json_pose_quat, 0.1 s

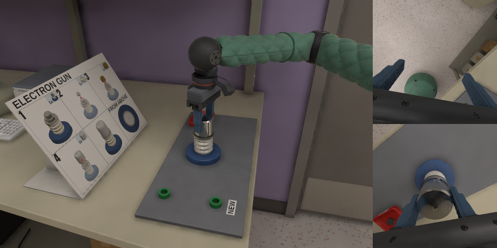R 525 -551 124, 0 0 -100, 63 78 0, 56. L 903 -25 314, 0 0 -100, 0 -100 0, 110. Camera 647 201 557, -8 -87 -49, -99 10 -2
{"right": {"position": [0.525, -0.551, 0.124], "rotation": [0.001, 0.332, 0.943, 0.001], "gripper": 0.056}, "left": {"position": [0.903, -0.025, 0.314], "rotation": [0.001, -1.000, 0.000, 0.001], "gripper": 0.110}}

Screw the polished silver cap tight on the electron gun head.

{"right": {"position": [0.525, -0.551, 0.125], "rotation": [0.000, 0.568, 0.823, 0.000], "gripper": 0.046}, "left": {"position": [0.903, -0.024, 0.314], "rotation": [0.001, -1.000, 0.000, 0.000]}}
